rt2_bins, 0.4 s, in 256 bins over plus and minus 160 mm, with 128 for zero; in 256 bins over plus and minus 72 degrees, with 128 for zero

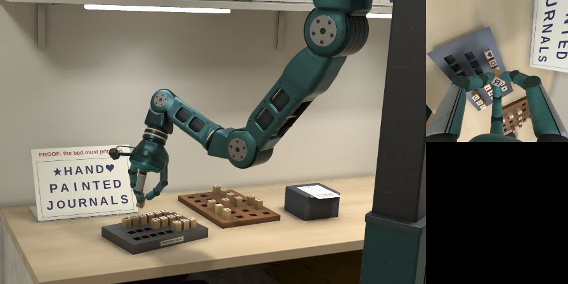R 577 3 111, 29 -14 -95, 34 -91 24, 17, tips 0 -16 152, 16 9 152, -14 8 152. Base. Camera -545 1348 649, 55 -81 -22, -82 -57 5

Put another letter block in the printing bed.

0 75 121 122 132 138 72 251 128 128 128 128 128 128 128 128 128 128 128 128
